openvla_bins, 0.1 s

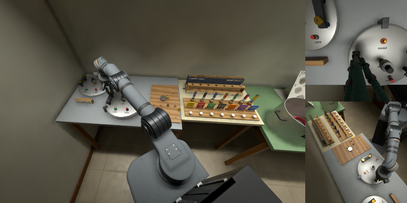R -351 -80 995, -11 52 85, 82 -44 37, 26. Base. Head -28 51. Camera 834, 0 -63 -78

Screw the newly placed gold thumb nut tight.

128 128 128 123 150 164 30 128 128 128 128 128
